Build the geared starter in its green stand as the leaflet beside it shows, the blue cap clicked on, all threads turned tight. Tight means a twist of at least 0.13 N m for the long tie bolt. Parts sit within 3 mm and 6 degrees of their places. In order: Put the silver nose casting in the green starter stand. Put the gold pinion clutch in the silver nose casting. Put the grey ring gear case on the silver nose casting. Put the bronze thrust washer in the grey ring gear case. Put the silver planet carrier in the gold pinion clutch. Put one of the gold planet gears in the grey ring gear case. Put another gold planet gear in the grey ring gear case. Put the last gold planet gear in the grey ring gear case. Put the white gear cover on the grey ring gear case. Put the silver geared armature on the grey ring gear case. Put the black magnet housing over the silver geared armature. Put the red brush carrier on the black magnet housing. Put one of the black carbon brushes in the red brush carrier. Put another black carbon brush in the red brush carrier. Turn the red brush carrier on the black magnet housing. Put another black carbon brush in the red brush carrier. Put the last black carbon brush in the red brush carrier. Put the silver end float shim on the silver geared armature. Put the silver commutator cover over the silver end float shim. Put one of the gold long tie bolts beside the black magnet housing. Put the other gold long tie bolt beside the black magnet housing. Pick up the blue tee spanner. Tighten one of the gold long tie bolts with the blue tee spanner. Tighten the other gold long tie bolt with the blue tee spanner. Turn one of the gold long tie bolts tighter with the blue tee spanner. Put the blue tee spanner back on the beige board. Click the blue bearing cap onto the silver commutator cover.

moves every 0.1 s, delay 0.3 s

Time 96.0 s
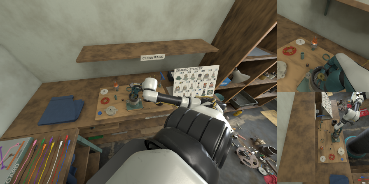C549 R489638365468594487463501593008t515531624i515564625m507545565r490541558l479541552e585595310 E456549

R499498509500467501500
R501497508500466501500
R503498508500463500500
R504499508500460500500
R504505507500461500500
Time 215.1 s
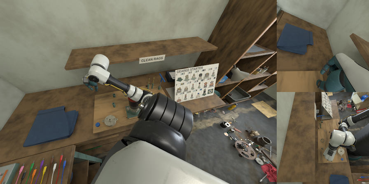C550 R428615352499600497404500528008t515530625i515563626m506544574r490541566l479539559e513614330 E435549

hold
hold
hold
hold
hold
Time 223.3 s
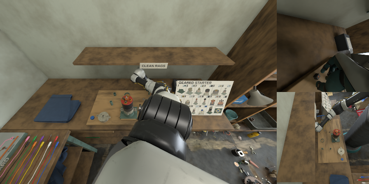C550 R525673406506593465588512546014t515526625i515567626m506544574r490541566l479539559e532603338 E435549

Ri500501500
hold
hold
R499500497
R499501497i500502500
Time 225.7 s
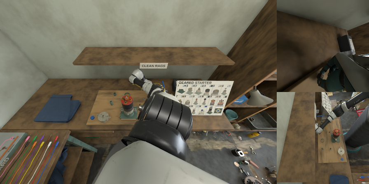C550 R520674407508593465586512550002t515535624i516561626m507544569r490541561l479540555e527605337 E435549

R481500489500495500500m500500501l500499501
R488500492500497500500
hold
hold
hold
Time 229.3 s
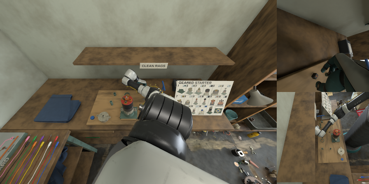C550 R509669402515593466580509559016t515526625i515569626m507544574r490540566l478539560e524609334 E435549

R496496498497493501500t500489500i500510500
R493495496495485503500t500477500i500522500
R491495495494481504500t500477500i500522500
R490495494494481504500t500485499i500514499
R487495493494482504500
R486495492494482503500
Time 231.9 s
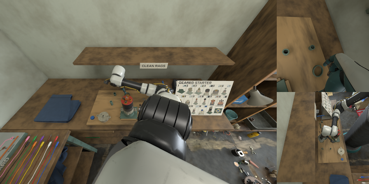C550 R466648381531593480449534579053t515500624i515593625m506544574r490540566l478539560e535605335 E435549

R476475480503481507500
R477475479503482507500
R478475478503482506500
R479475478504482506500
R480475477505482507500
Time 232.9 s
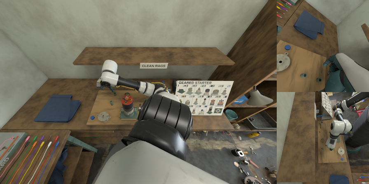C550 R443625362513599506406510533053t515500624i515593625m506544574r490540566l478539560e532604337 E435549

R494488488503492503500
R497495495
hold
hold
hold
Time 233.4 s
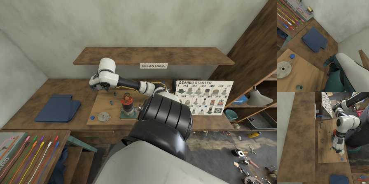C550 R437615354502598518401500510053t515500624i515593625m506544574r490540566l478539560e531603338 E435549

hold
R497499499
hold
hold
hold
B499500499
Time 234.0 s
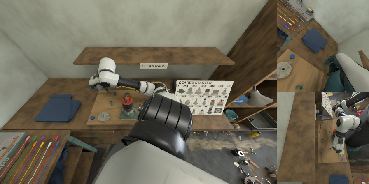C550 R437615354501598517400500510053t515500624i515593625m506544574r490540566l478539560e531604338 E435549

B495504489
R499499498 B487510472
B478517454
B472522443
B470524438
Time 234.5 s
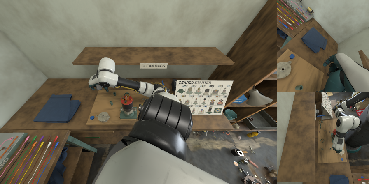C550 R437615353502599517401500510053t515500624i515593625m506544574r490540566l478539560e530604336 E435549

B473522442
B479517454
B487510471
hold
hold
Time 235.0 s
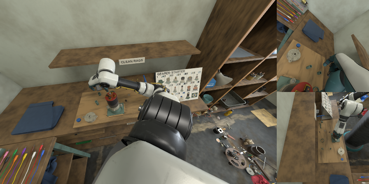C550 R436614354501598518400499510053t515500624i515593625m506544574r490540566l478539560e530605337 E435549

hold
hold
hold
hold
hold
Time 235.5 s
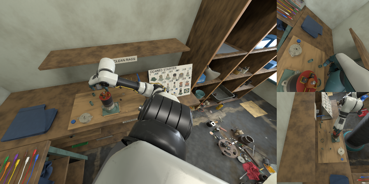C550 R436616354501599517401500510053t515500624i515593625m506544574r490540566l478539560e530605336 E435549

hold
hold
hold
E501500
E516500
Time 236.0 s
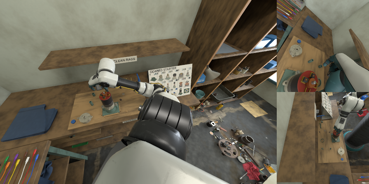C550 R436615354501598517400499510053t515500624i515593625m506544574r490540566l478539560e529605337 E435549

E543500
E571500
E583500
E573500
hold
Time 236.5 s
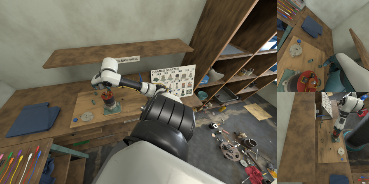C550 R443615357502598517401500515053t515500624i515593625m506544574r490540566l478539560e535605335 E438549

hold
hold
hold
hold
hold
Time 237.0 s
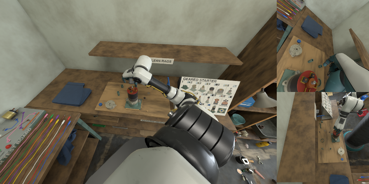C550 R487615369508598515411500547053t515500624i515593625m506544574r490540566l478539560e567605318 E457549

hold
R502509499500495500500
R506519498500490499500
R508525498500489499500
R506524498500491500500
R502521498
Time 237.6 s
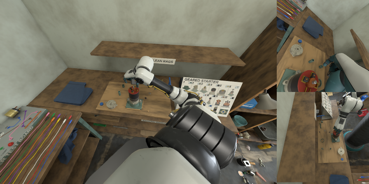C550 R489619369508598516409500541053t515500624i515593625m506544574r490540566l478539560e574600318 E457549

R499516498
R497509499
R498503500
hold
hold
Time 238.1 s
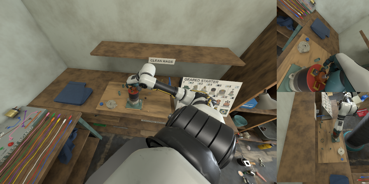C550 R490628368506598516406500534053t515500624i515593625m506544574r490540566l478539560e578598315 E457549

hold
Rt500506500i500494500
hold
Rt500506500i500494500
Rt500505500i500494500
Rt500505500i500494500
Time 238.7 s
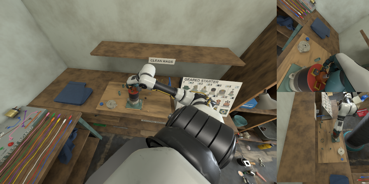C550 R490629368506598516406500534049t515503624i515590625m506544574r490540566l478539560e577599315 E457549

Rt500502500i500498500
Rt501506500i501494500m500500499r500500499l501500499
Rt501510500i501491500m500500497r500500497l501500497
R498499499500501500500
R498499499500504500500t500510500i500490500m500500497r500500497l501500497
R498499499500509500500m500500497r500500497l501501497
R498499500500513500500t501510500m500500497r500500497
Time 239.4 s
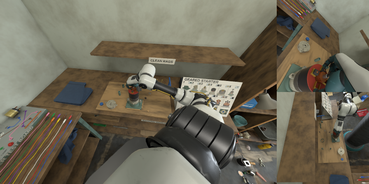C550 R490629368506598516406500534042t515507624i515585625m506544572r490540564l479539557e577600315 E457549

R498499500500516500500m500500497r500500497l500500498
R498499500501518500500m500500497r500501497l500500498
R498499500501520500500
R498499500500520499500m500500497r500501498l500501498
R498499500500518499500
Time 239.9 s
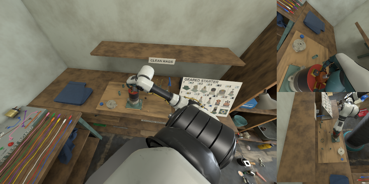C550 R490629368509599515416500554042t514507624i515585625m506544567r490540559l479539553e568612309 E457549

R498499499500514499500
R499499499501511500500m500501498r499501499l500501499
R499499500501508500500
R499499500500505500500
R499499499r500502499l500501500
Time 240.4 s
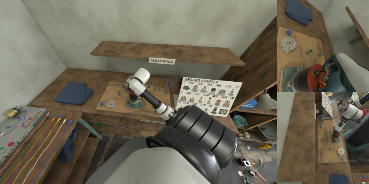C550 R490629368513598511433500575042t514507624i515585625m506544564r490541557l479540552e552623303 E457549

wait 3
Rt501507500i501493500
Rt500502500i500498500
Rt500499500i500501500
Rt500497500i500503500
Rt500497500i500503500
hold
R499497499i500502500m500499504r500498504l501498502
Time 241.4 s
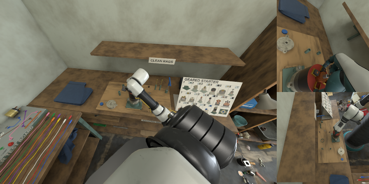C550 R490629369514599511438500578046t514505624i515588625m506545563r490543556l478542551e547626301 E457549

R499490499m500499506r500499503l500499503
R499483500t501500500m500500506r500498507l501498505
R499479500m500500506r500500504l500499504
R499480499m500500505r500500504
R499486499m500499504r500500502l500500502
Rr500500502
Rl501500502
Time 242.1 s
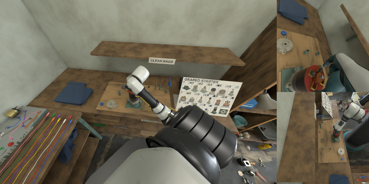C550 R490624369513599511438500578048t515504624i515590625m506544570r490541562l478540556e547624304 E457549

Rr500499501
Rr500499501
R506504506499501499500t500512500i501488500r500499501
R520512519497500497500
R531521529496496495500t500511500i500489500
R534527529496490496500t500509500i500488500
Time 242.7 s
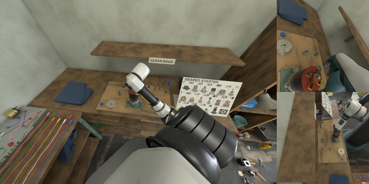C550 R490621369514599511438500578047t515504624i515589625m506543574r490540565l479540559e547623306 E457549

R530529523496484498500t500509500i500488500
R523528515497478499500t500509500i500494500
R517527509498473501500t500500499i500497500
R512526504499471502500t501511497i502485496m500500499r500500499l500500499
R510524502499471502500t500501500i500498500m500500501r500500501l500499501
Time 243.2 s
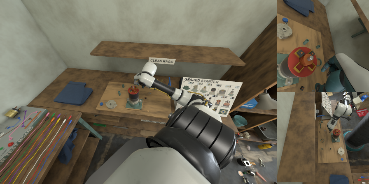C550 R505633381519598506427509568019t515522625i515569626m507543574r490540566l479540559e574602315 E457549

R509524501499471502500t501511498i501491497m500500499r500500499l500500499
R508523501499471503500t500496501i499506501m500500501r500500501l500500501
R507522500500472503500t499498501i499505501
R507522499500471503500
R507522498499471502500
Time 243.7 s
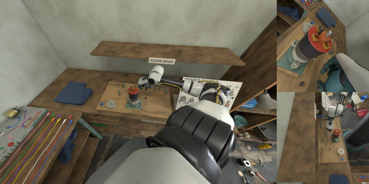C550 R511647383512599512403509524005t516531623i516559623m507543573r490540565l479539559e586584318 E457549

R507522498499471502500
R507522499499471502500
R507522499500471503500
R507522499500471503500
R506519499500474502500
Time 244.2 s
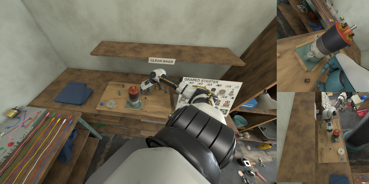C550 R515659383500599514403504475012t515527624i515566625m507543574r490540566l478539560e578594318 E457549

R503510499500484501500
hold
hold
R500498498500500499500
hold
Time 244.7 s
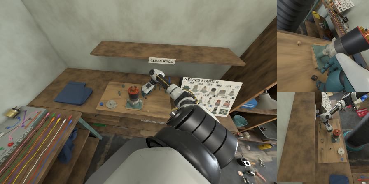C550 R517668383491599511420500440012t515527624i515566625m507543574r490540566l478539560e563604321 E457549

R499502499
R499510499
R499517498
R499518498500499499500
R499512499
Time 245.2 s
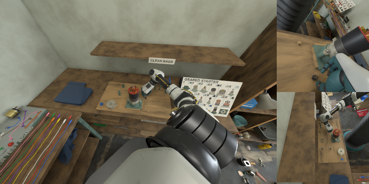C550 R517669383492599511420500440012t515527624i515566625m507543574r490540566l478539560e562605321 E457549

R499505499
hold
hold
R500498498
hold
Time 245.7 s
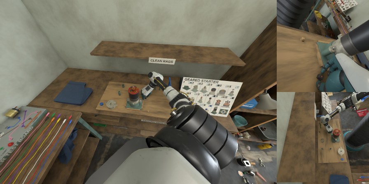C550 R517675383493599511420501439012t515527624i515566625m507543574r490540566l478539560e558608321 E457549

Rt500506500i500496500
hold
Rt500505500i500496500
Rt500504500i500496500
Rt500504500i500496500
Rt500504500i501495500
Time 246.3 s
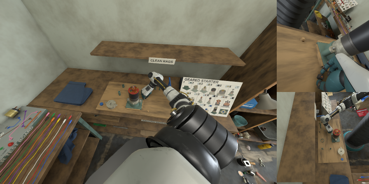C550 R517675383493599511420501440007t515531624i515563625m507543574r490540566l478539560e558608321 E457549

Rt500501500i500499500
Rt501505498i501495498m500500499r500500499l500500499
R500496499t501507497i501493497m500500497r500500497l501500497
R500488499
R499483499t500507498i501493498m500500497r500500497l501500497
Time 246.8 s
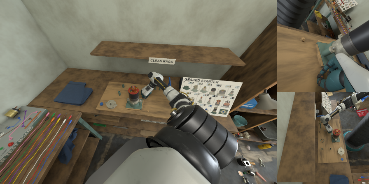C550 R517675383493599511420501440002t515535625i516559626m507543574r490540566l478539560e558608321 E457549

R499486499m500500497r500500497
Rm500500497r500500497l500500498
hold
Rt501507498m500500497r500501497l500500498
hold
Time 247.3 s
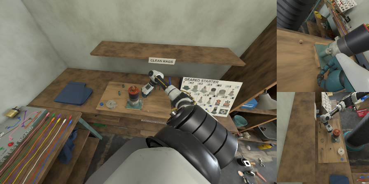C550 R517671383493599511420501439000t515535624i516558625m507543570r490540562l479539556e560606321 E457549

Rm500500497l500501498
R500498498
R501498498m500501498r499501499l500501499
hold
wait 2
B499499500
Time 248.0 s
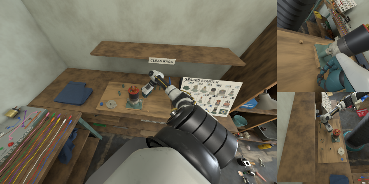C550 R517671383493599511420501440001t515535624i516558625m507544565r490541558l479540553e561606321 E457549

B494495500
B486489500
B480483500
B478480500
B480482500
B487488500
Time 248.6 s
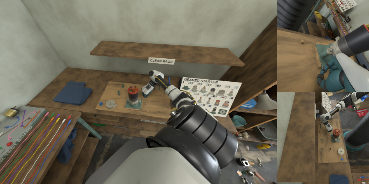C550 R518671383493599511420501439001t515535624i516558625m507545564r490542558l478541552e563606320 E457549

hold
hold
R494498500500500500500
hold
hold
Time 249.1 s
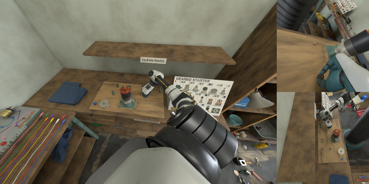C550 R516671383492599511420501440001t515535624i516558625m507545564r490541558l478541552e558606321 E457549

hold
hold
hold
hold
hold
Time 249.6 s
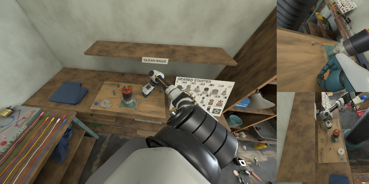C550 R517671383492599511420500440001t515535624i516558625m507545564r490541558l478541552e561606321 E457549

hold
R500498499e502503502
Re505505502
hold
hold
